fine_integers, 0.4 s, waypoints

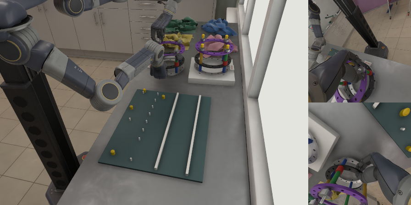R 495 211 52, 12 94 -31, -3 -30 -95, 0, tips 15 39 123, 24 54 125, 6 53 126, -10 43 56, -22 42 51. L 459 359 137, 0 0 -100, 74 67 0, 19, tips 15 -28 125, 24 -61 126, 6 -63 126, -10 -41 59, -22 -41 54. Base. Camera 548 -822 641, -9 78 -62, 100 8 -4
49530,21077,5248,-18801,1140,-873,0,1494,3947,12341,2402,5380,12495,603,5268,12589,-1003,4347,5556,-2204,4165,5060,45866,35903,13741,12684,28699,-1,1920,1540,-2791,12461,2413,-6100,12588,603,-6321,12551,-960,-4138,5948,-2160,-4055,5375,0,0,0

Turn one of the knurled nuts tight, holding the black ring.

49521,21086,5236,-18840,1150,-834,0,1685,6514,11203,2173,4459,12099,400,2808,10734,-1034,4286,5579,-2171,4164,5053,45831,35891,13946,12259,28899,-27,2374,1535,-2491,12481,2428,-6376,12598,603,-6588,12555,-966,-4160,5898,-2135,-4058,5385,-4,1,4
